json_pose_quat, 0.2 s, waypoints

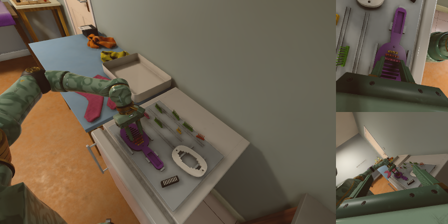R 384 -195 335, 31 95 -5, 87 -30 -39, 110. L 431 310 43, 7 -42 -91, -99 -17 0, 39. Camera 300 -51 613, 42 53 -74, 84 -54 10
{"right": {"position": [0.384, -0.195, 0.335], "rotation": [0.507, -0.659, -0.303, -0.466], "gripper": 0.110}, "left": {"position": [0.431, 0.310, 0.043], "rotation": [0.140, 0.745, -0.630, 0.166], "gripper": 0.039}}

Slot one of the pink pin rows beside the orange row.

{"right": {"rotation": [0.507, -0.659, -0.303, -0.465]}, "left": {"position": [0.431, 0.310, 0.035], "rotation": [0.140, 0.746, -0.629, 0.166], "gripper": 0.031}}
